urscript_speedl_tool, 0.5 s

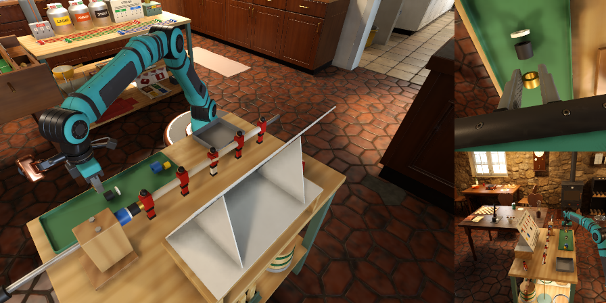R -398 585 501, 1 100 0, 70 0 -71, 24. Base. Camera 672, 0 66 75, 100 0 0

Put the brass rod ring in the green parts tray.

speedl(in_tool([-0.010, -0.003, 0.102, 0.00, 0.00, 0.00]), a=5)
rq_move(227)
set_base([0.000, 0.000, 0.000])
